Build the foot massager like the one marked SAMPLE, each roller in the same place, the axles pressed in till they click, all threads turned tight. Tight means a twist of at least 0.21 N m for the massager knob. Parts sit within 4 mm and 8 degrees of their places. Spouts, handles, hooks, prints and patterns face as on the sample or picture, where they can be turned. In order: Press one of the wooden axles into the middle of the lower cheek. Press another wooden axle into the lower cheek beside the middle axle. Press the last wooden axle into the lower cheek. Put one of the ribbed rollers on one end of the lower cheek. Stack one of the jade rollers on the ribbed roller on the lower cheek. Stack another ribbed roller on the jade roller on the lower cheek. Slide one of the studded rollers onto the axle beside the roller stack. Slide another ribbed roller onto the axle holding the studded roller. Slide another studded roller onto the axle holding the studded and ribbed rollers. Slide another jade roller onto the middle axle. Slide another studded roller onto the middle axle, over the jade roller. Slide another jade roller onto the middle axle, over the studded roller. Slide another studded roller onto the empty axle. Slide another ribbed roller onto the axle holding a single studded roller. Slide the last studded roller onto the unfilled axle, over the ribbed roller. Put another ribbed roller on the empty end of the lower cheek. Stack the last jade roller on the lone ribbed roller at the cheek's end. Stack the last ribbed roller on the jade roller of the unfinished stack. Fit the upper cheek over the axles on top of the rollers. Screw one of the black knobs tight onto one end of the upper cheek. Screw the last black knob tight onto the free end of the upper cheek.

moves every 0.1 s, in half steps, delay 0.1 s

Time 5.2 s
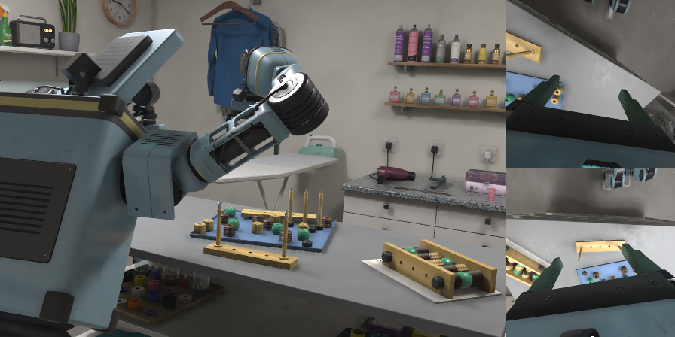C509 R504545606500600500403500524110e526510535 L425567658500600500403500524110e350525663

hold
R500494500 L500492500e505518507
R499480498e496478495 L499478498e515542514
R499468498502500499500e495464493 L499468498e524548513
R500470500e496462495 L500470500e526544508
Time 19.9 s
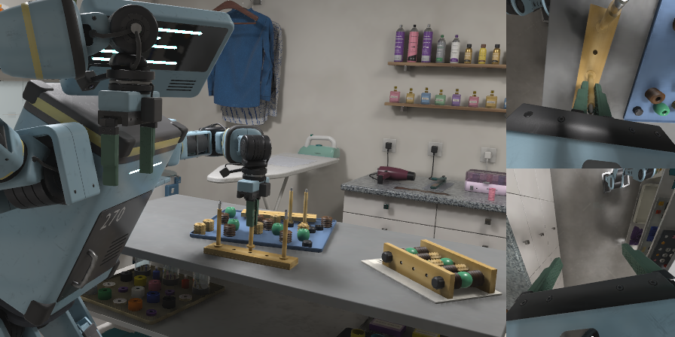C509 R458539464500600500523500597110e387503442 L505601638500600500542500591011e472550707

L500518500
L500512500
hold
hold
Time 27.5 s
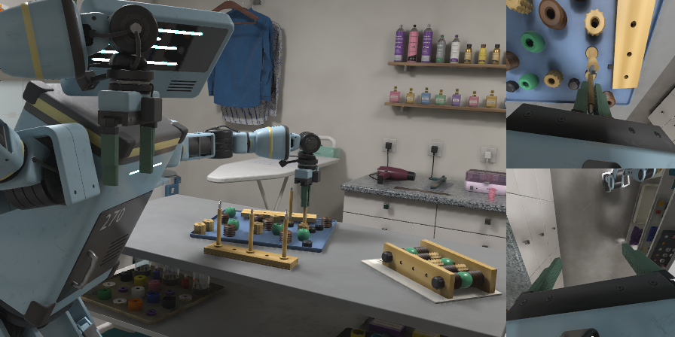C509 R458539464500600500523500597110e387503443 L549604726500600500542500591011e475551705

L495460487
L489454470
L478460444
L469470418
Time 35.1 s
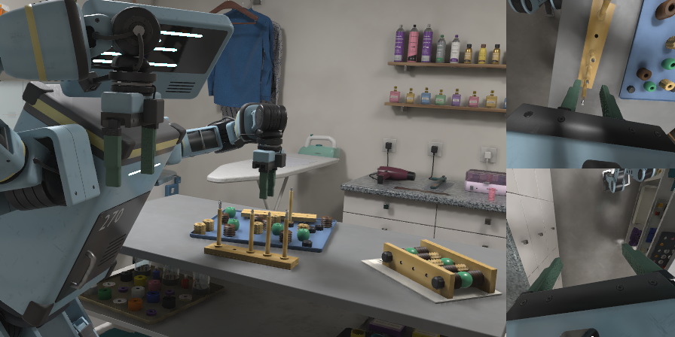C509 R458540468499600501520499598110e385503445 L510579639499600500539500592036e474545705

B458511529
B467509523
B484504512
hold
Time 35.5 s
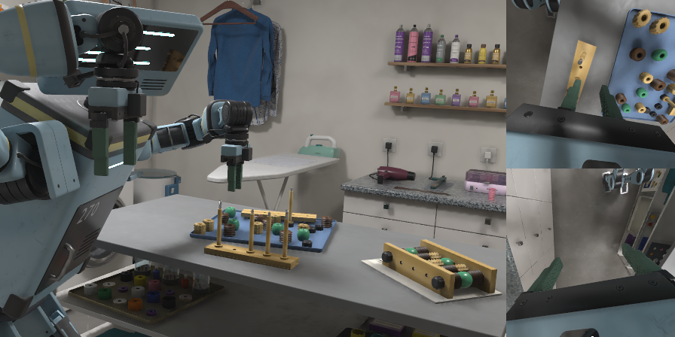C509 R449538480500600500513500599110e382503451 L490578654501600499533500595036e454545715

hold
hold
hold
hold
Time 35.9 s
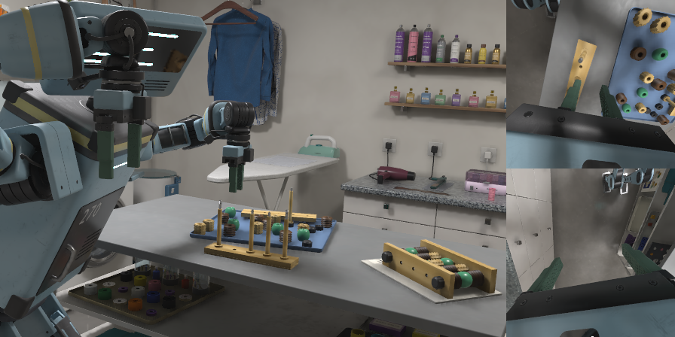C509 R451539479499600500513500599110e382503451 L492579652500600500533500595036e453545715

hold
hold
hold
L501498502
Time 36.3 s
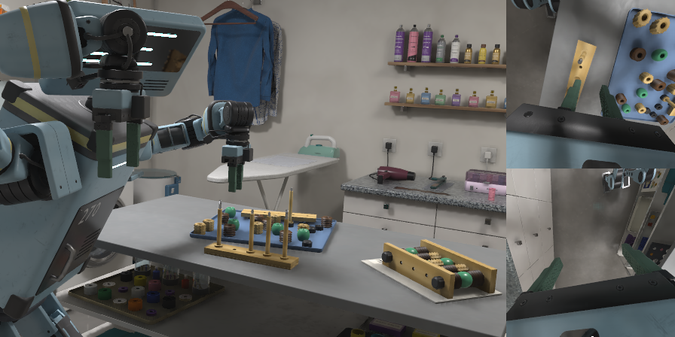C509 R451539479500600500513500599110e382503451 L492579653500600500533500595036e453545715

L503484509
L511472519
L529476547
L544486572500502500500
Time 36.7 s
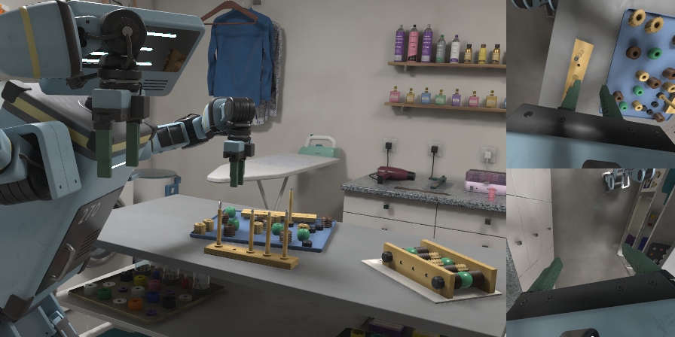C509 R451539479500600500513500599110e382503451 L494575656500600500533500594036e452544716

L552498590500504500500
L556508595500504500500
L558512594502504499500
L558512594502504499500
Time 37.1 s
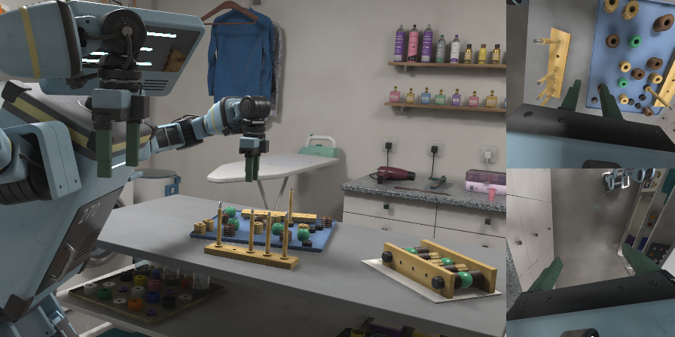C509 R451539479500600500513500599110e382503451 L505575675500600499535501594036e448546718

L559510596502504499500
L557510597501504497500e506498498
L559512596501506497500e511496494
L558512594e519498489
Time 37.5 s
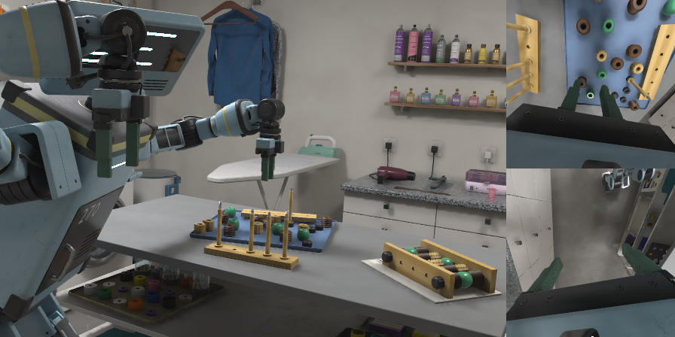C509 R451539479500600500513500599110e381503451 L517577695500600499538501593036e448546718

L560512593502504499500e532496483
L558510594502506499500
L557510590
L554512583
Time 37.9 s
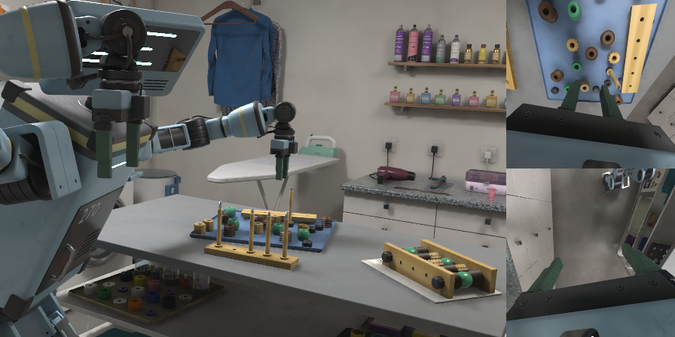C509 R451539479500600500513500599110e382503451 L529579716499600499541501591036e454545715

L542516566501502497500
L530518545
L517518524
L507516508
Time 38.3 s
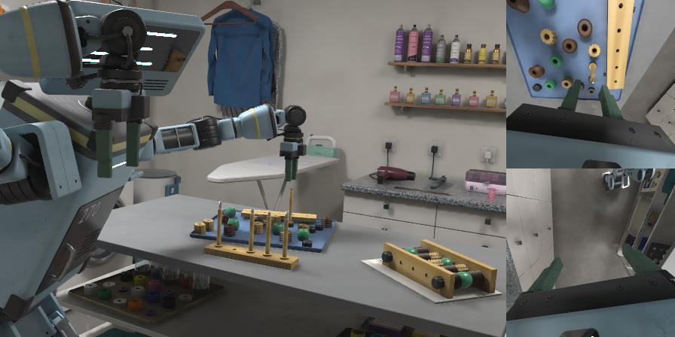C509 R451539479500600500513500599110e382503451 L536583728500600499542501591036e464544708

L501512502
L502508499
L502504499
hold
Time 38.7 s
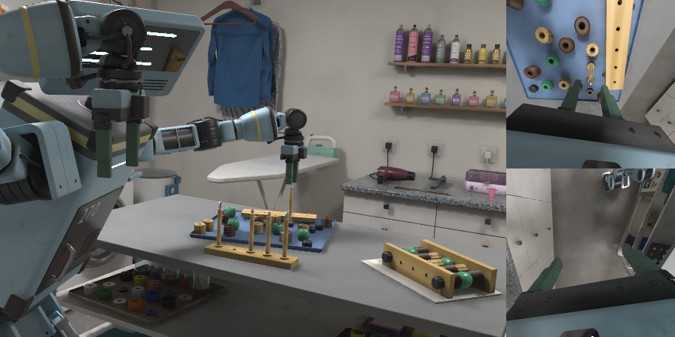C509 R451539479500600500513500599110e382503451 L537585729500600500542500591036e464545707

hold
L500514500
L500530500
L500548500
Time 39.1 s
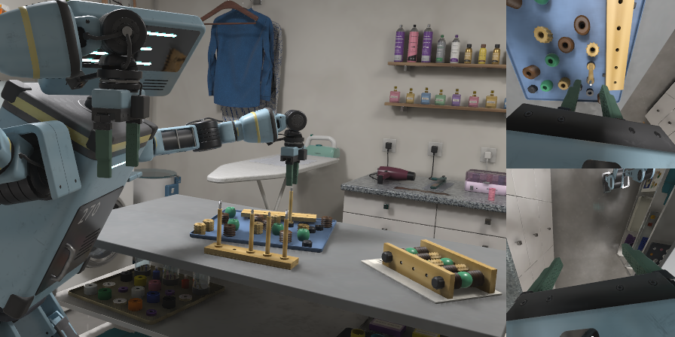C509 R451539479500600500513500599110e382503451 L537587729500600500542500591036e464546707

L502560499
L500562500
L500554500
L500538500
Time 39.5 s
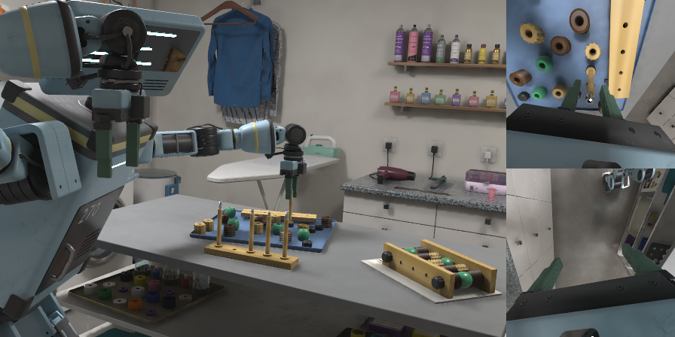C509 R451539479500600500513500599110e382503451 L537601729500600500542500591036e463552709

L500526500e501502502
L500512500
L500504500
hold
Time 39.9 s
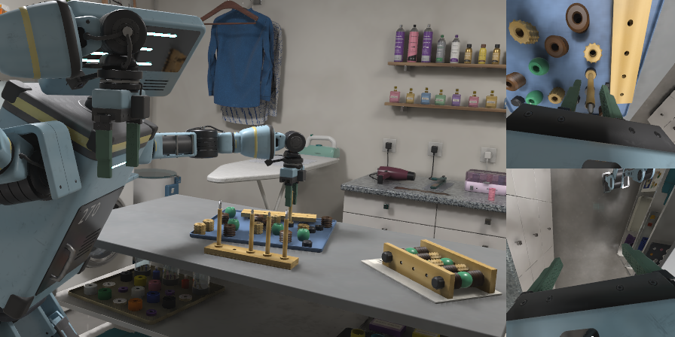C509 R451539479500600500513500599110e382503451 L537604729500600500542500591036e463552709

hold
L500500500500500500464
hold
hold
hold
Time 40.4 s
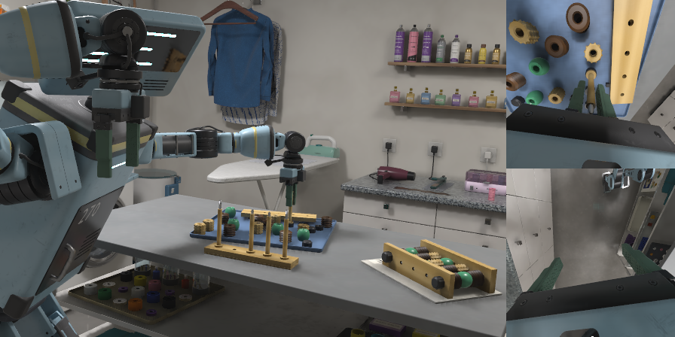C509 R451539479500600500513500599110e382503451 L537604729500600500542500591014e463552709

L500498500
L500486500
L499472498
L494460489
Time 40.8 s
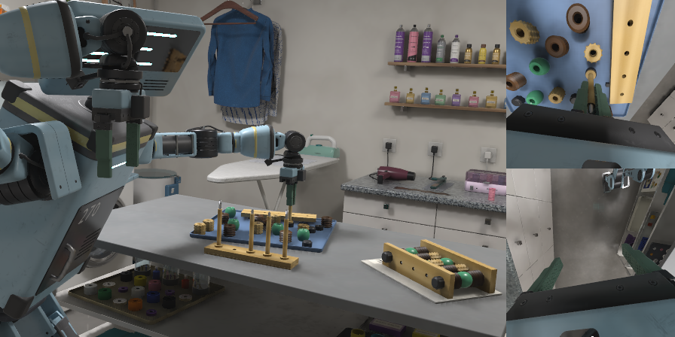C509 R451539479500600500513500599110e382503451 L537603729500600500542500591011e463552709

L487454475
L472460450
L461468425
L454478410
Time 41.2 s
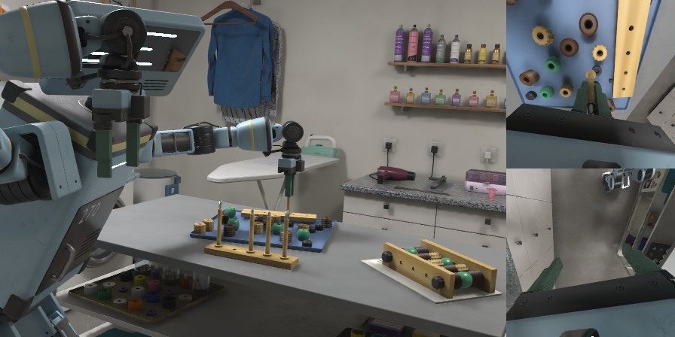C509 R451539479499600500513500599110e382503451 L534595723500600500542500591011e458550712

L451486407499500503500
L450490405
L450492405
L450490405e482490510
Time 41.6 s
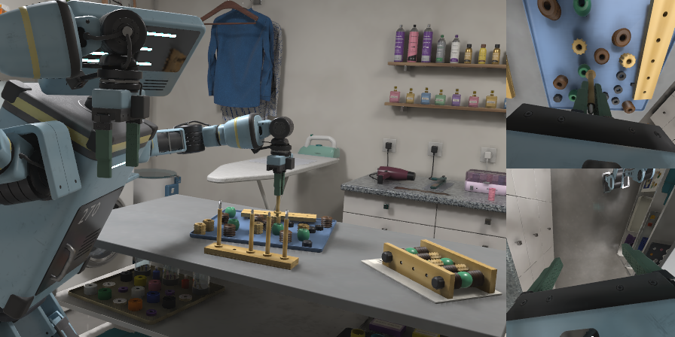C509 R451539479499600500513500599110e382503451 L524591704500600501542499591011e450550717

L450490405
L452488404
L452490404
L452490404
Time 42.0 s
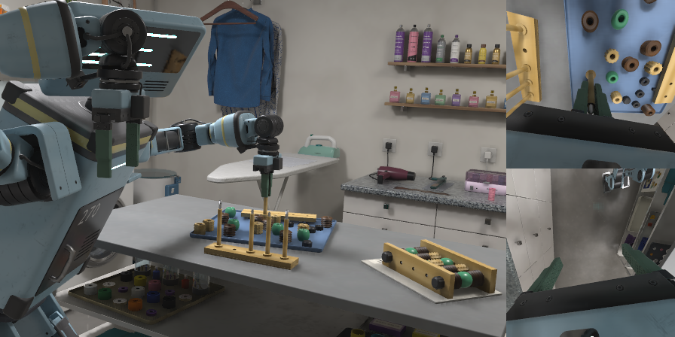C509 R451539479500600500513500599110e382503451 L514589683500600501542499591011e447549719

L450490405
L450490405
L453490406
L456490409
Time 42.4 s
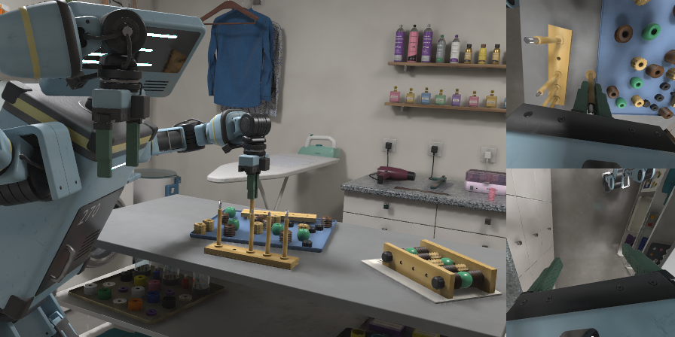C509 R451539479500600500513500599110e382503451 L503586663501600500542499591011e451549717

L458494417
L467502435e531492479
L477508457
L488514479
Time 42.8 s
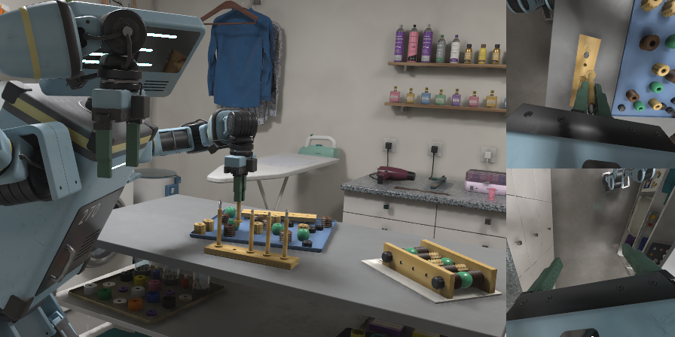C509 R451539479500600500513500599110e381502451 L494585645501600500542500591011e460547711

L496522495
L500520500
L503514501
L500508500
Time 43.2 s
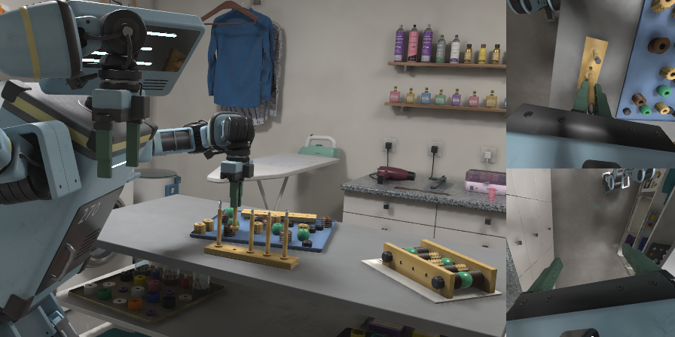C509 R451539479499600500513500599110e382503451 L493589643500600500542500591011e460549711

L500504500
L500502500
hold
hold
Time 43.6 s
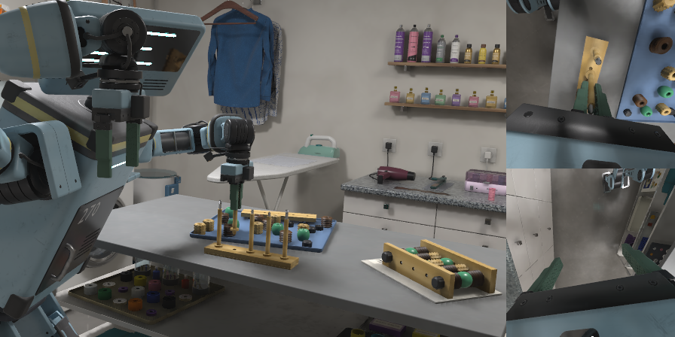C509 R451539479500600500513500599110e382503451 L493590643500600500542500591011e460549711

L502518499
L504536499
L504546499
L503548501
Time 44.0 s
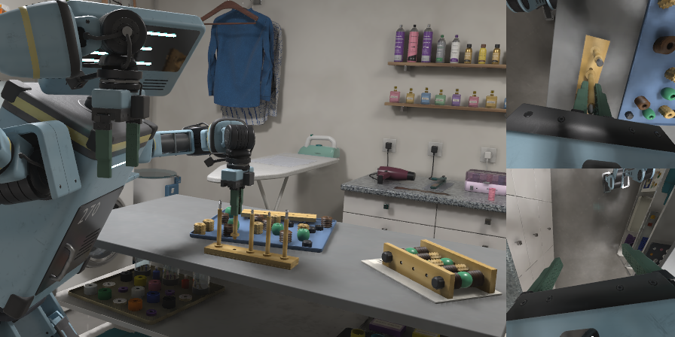C509 R451539479500600500513500599110e382503451 L494595643500600500542500591011e460550711

L500540500
L500528500
L500522500
L500518500
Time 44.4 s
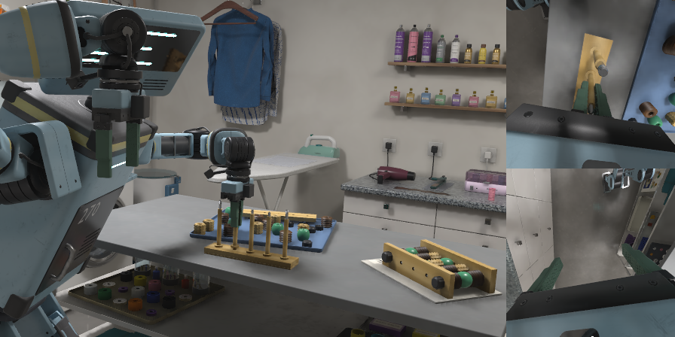C509 R451539479500600500513500599110e382503451 L494603643500600500542500591011e459553711

L500512500
hold
hold
L500516500
L500524500
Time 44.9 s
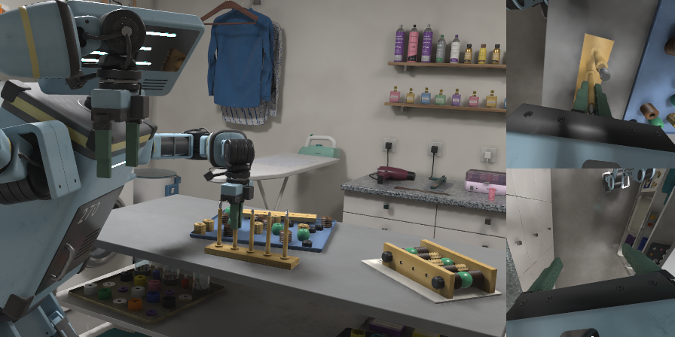C509 R451539479500600500513500599110e382503451 L494604643500600500542500591011e459554711

L500530500
L502536499
L502538499
hold
L500532500
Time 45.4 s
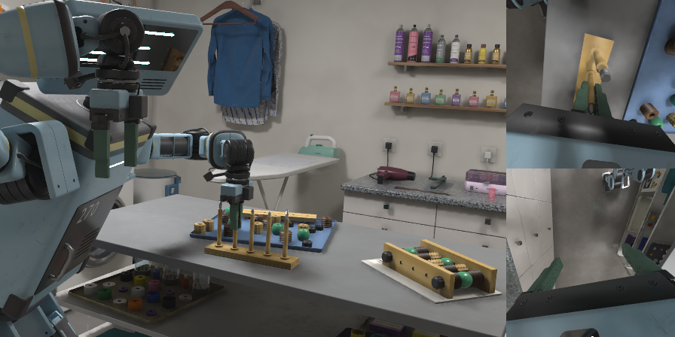C509 R450539479500600500513500599110e382503451 L494604643501600500542499591011e459554711

L500524500
L500510500
L500500500
L502496499
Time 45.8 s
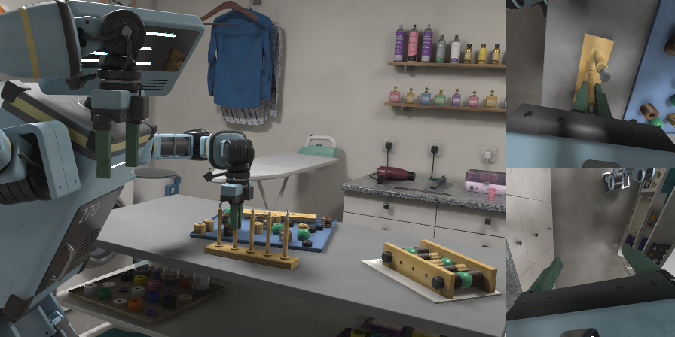C509 R451539479499600500513500599110e382503451 L494604643501600500542500591011e459554711

hold
hold
hold
L500498500500500500539
hold
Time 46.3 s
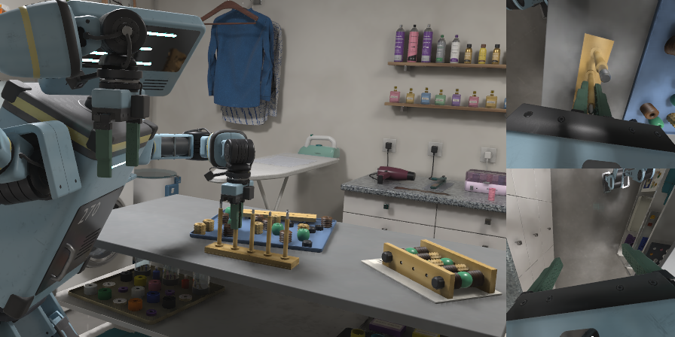C509 R451539479500600500513500599110e381503451 L494604643500600500542500591011e459554711

hold
hold
hold
hold
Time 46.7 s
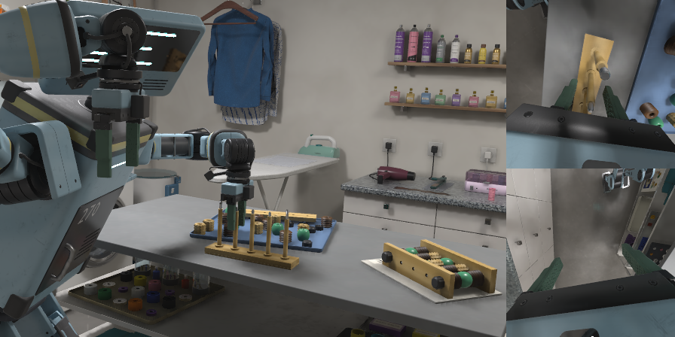C509 R451539479500600500513500599110e381503451 L494604643500600500542500591050e459554711

L498498501
L498482501
L500462500e505480496
L501434502e504470499
L498416507
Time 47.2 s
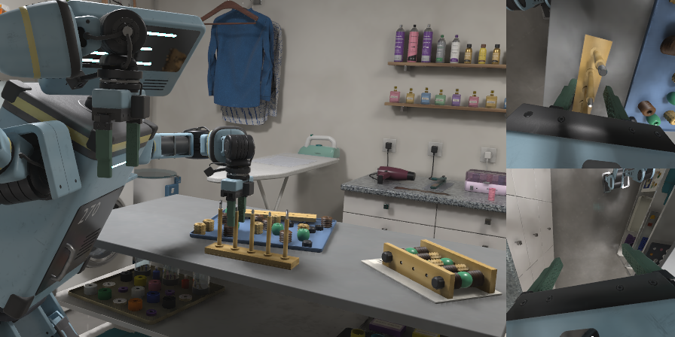C509 R451539479499600500513500599110e382503451 L494598643500600500542500591050e460551711

L498424518
L497446527
L497468533
L496488537
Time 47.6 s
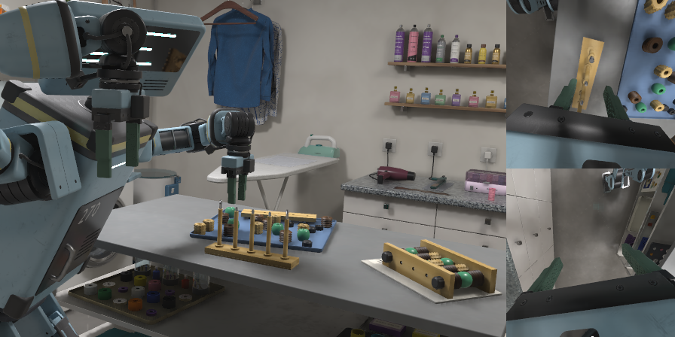C509 R451539479500600500513500599110e382503451 L493584646500600500542500591050e458547712

L493510547
L491526558
L490542575
L489550591
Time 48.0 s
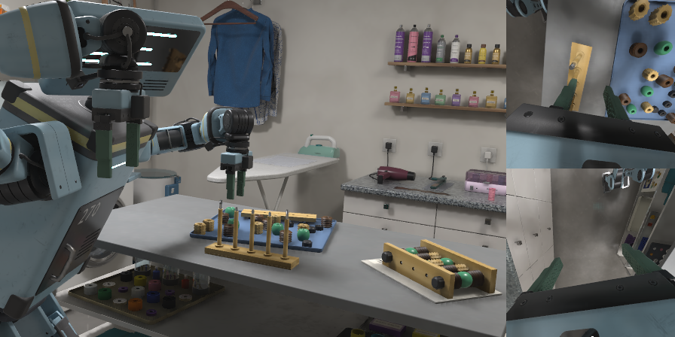C509 R451539479500600500513500599110e382503451 L492585656500600500542500591050e449548718

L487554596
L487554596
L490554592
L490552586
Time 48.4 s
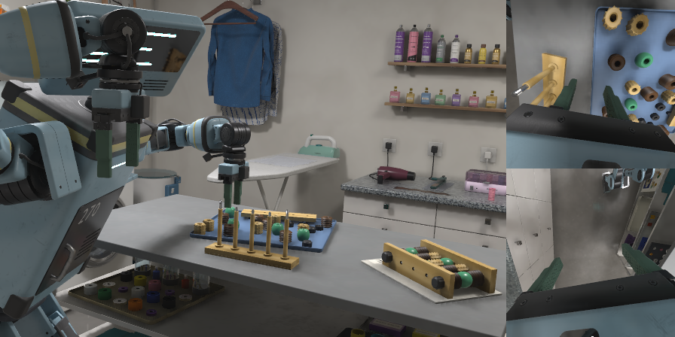C509 R451539479500600500513500599110e382503451 L489596676500600500542500591050e430549725

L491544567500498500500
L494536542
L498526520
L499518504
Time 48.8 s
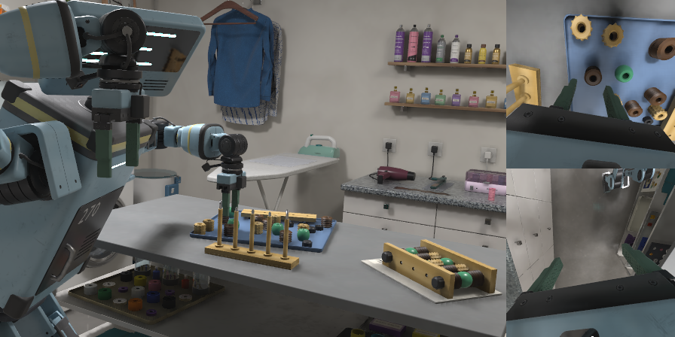C509 R451539479500600500513500599110e382503451 L487606691500600499542501591050e419548727

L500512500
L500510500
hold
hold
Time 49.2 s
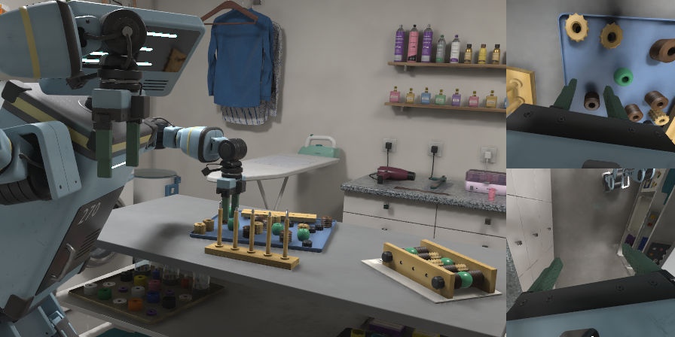C509 R451539479500600500513500599110e382503451 L487609692500600500542500591050e419548727

hold
hold
L513500495500490500500
L526500495500478500500
L530502496500468500500
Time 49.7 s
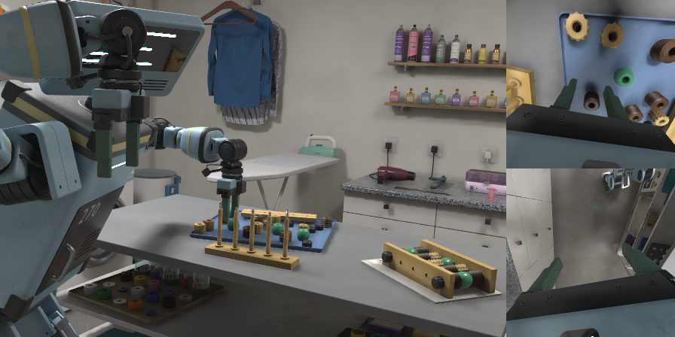C509 R451539479500600500513500599110e382503451 L488609691500600500539500592050e420548727

L530502494500464500500
L530502494500464500500
L530504496500464500500
L530506496500464500500
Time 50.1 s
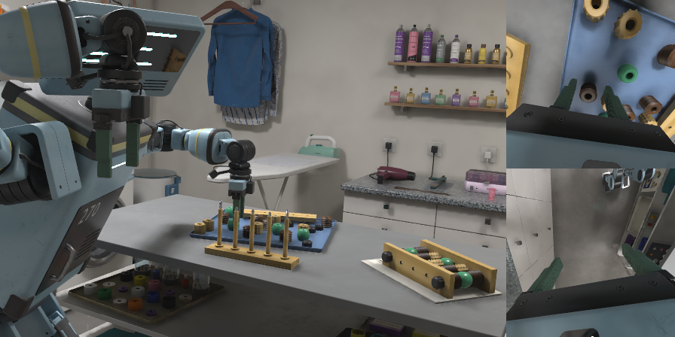C509 R451539479500600500513500599110e382503451 L495610690500600500512500599050e428550725

L530508494500464500500
L528512495500466500500
L522518497500470500500
L512526498500482500500
